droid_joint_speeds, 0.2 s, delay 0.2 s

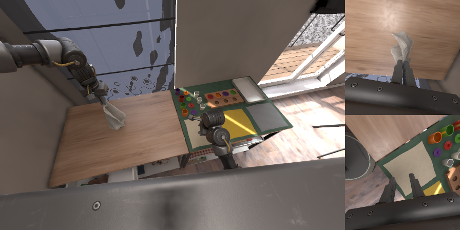R joints 0 4 -15 120 9 -104 -72, 427 -203 932, 24 3 -97, 95 -19 23, 33. L joints 101 32 -124 84 -64 10 -36, 582 330 1057, 1 4 -100, -4 100 4, 5. Torso joints 907. Base. Head -6 57. Camera 120 -7 1590, 54 -5 -84, -10 -99 0

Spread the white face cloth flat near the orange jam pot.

[0.01, 0.00, -0.01, 0.02, 0.00, -0.03, 0.01, 0.70, -0.02, -0.06, 0.09, -0.27, -0.11, 0.07, -0.75, 1.00, -0.009, 0.000, 0.000, 0.00, 0.00, 0.00]
